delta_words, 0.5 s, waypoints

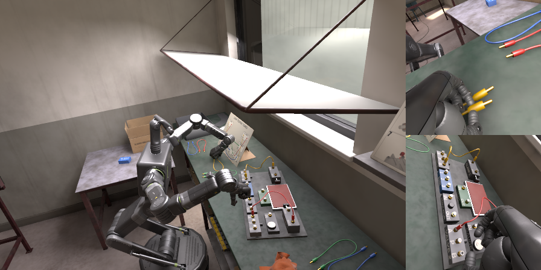R 64 801 933, -2 100 2, 65 0 76, 14, tips 17 26 106, 17 67 107, 7 44 74, -10 40 66, -21 39 60. L -29 1024 1738, -4 94 34, 100 1 10, 0, tips 17 -36 105, 19 -57 107, 6 -44 69, -10 -40 62, -21 -39 56. Base. Camera 1025, -6 42 90, 99 13 0

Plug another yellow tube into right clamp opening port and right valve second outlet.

R left 1 near 1 ccw 1 tipright 1t500500500i499500500m500500500r500500499l499500499 L up 25 tipaway 0t502491496i502509495m500500494r500499495l500499497 B500500500
